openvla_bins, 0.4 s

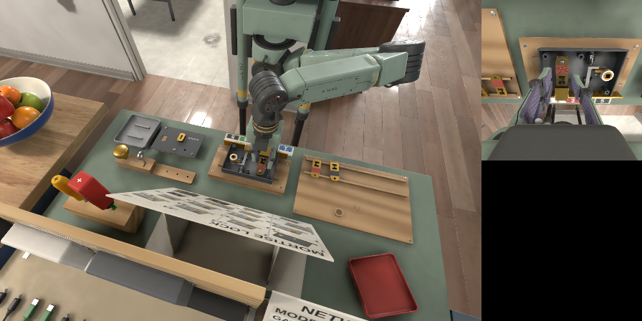R 64 -8 725, 3 54 84, -96 -22 17, 35. Base. Camera 687, -2 -54 -84

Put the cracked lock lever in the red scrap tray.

127 129 130 128 128 128 75 128 128 128
